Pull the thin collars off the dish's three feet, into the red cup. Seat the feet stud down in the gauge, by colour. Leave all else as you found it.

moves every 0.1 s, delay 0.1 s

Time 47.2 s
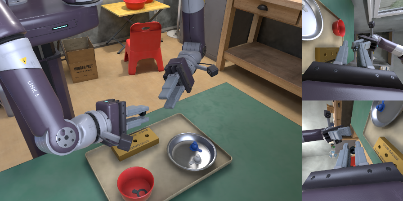C536 R495598367566534567501589454017e425523353 L509595376456529415454411493026e516513432

R498512506475487502500 L519509501508515475500
R498512507475487502500 L519508502508515475500
R498513507474487503500 L519509502509515476500
R498513507474487503500 L520509502509515476500
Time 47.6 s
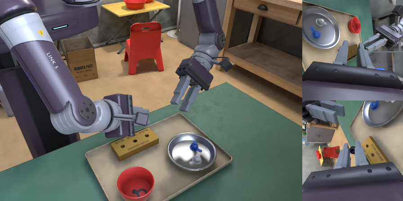C536 R495603370552559561509567427017e428516358 L518599377454554430425433497026e515508429

R499512506475486503500 L520509502508515476500
R498512506475487503500 L520508502508515476500
R498513506474487503500 L519509502508515475500
R498512507475487503500 L518509502508514476500
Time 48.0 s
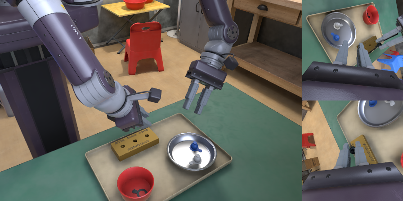C536 R495609372539581544523538410017e432510367 L527603377463576446408462510026e512504425

R498511506477488503500 L518508503508513477500
R498510505480490502500 L515507502507512480500
R499508504483491501500 L512506502506510484500
R499505503488494501500 L507503501504507489500
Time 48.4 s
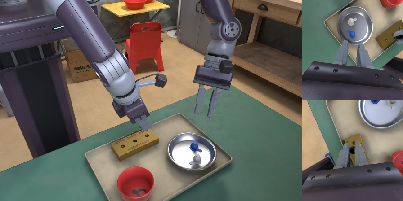C536 R495614375530593521538509408017e436507376 L535607378481590460404491527026e509501421

R498502502 L503501501502503494500
hold
hold
hold
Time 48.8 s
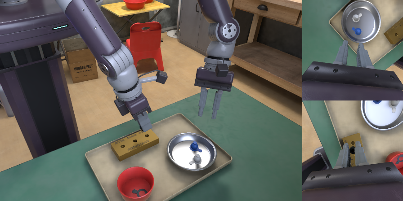C536 R495616375528595512543499410017e437507380 L538608378488593464405500532026e508501419

R502504502
R505509504
R505511504
R504510503
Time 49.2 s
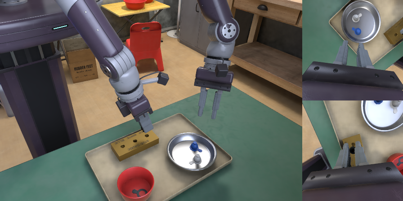C536 R497618376527595513543500410017e438509380 L538608378488593464405500532026e508501419

R501507501
R499504500
hold
hold
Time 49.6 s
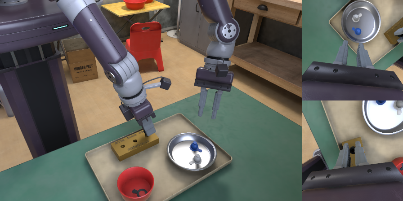C536 R498621377528595513543500410017e439513381 L538608378488593464405500532026e508500419

hold
R499500500
R499501501
R498503501
R498503500
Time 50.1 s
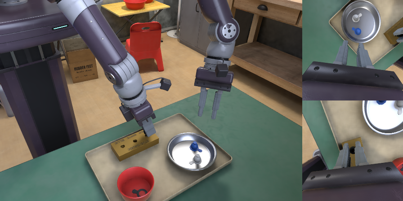C536 R498622377528595513543500410017e439513381 L538608378488593464405500532026e508501419

R499504500
R499504500
hold
hold
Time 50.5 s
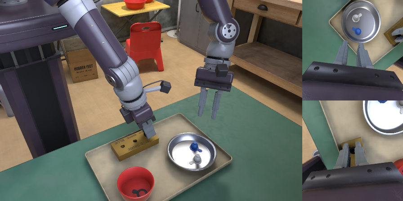C536 R498624377528595513543500410017e440515381 L538608378488593464405500532026e508501419

R498500500500500500510
R498500500500500500509
hold
L498498500
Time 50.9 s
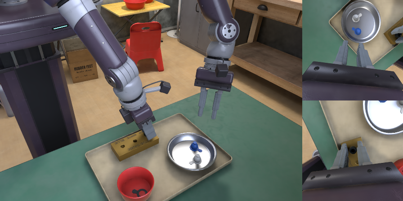C536 R498624377528595513543500410026e440515381 L538608378488593464405500532026e508501419

R498497500 L498499499
R496490499 L496501495
R494482498500501499500 L494504489
R493473495501502498500 L493505485
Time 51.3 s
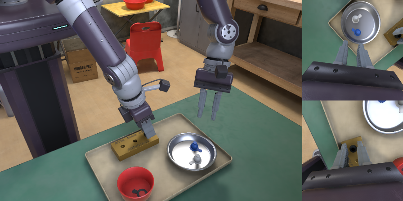C536 R497622376528595512543499410026e439514380 L537609377488593464405500532026e508501419

R491466492502503497500 L492506482
R491458489502504496500 L491507479
R490454487502505495500 L491508478
R490452486503505494500 L491508479
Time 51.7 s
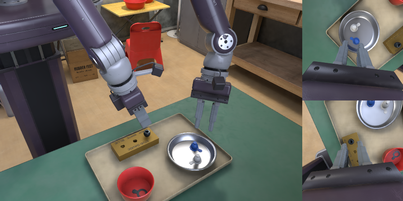C536 R494607373534593513538499407026e434501379 L534612369488593464405500532026e506504414

R490453486504505494500 L491507481
R491453486503505494500 L493506484
R492455486503505495500 L494505486
R492461489503505496500 L495504488
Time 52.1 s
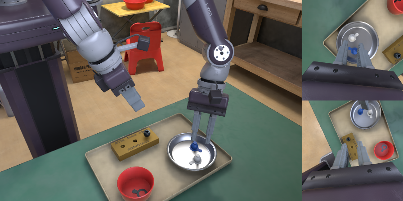C536 R491587367544589513531499405026e423486377 L531616361488593465405500532026e504509409

R494469491502504497500 L495503490
R496482495501502498500 L496501494
R498493498
hold
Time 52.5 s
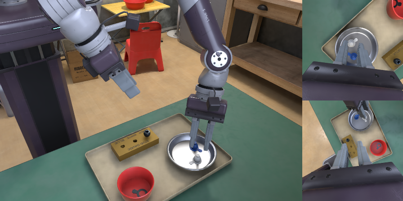C536 R489577363548587513526501404026e417478376 L530617357488593464405500532026e503511406

L499499501
L499500501
L498505498
L497511495
